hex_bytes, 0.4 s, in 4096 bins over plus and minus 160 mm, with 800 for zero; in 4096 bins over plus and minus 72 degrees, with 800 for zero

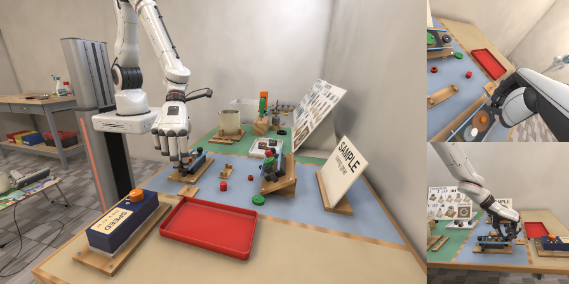R -107 275 577, 0 100 0, -2 0 -100, 12, tips 21 48 175, 34 83 177, 8 81 177, -14 57 90, -30 56 81. Base. Camera 340, -1 34 94, 100 3 0

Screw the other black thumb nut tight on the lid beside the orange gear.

7FC8038017FB7FD949FFF80780F8047FC7DB7F280980F81C80380D7BB7F78107CB800800800
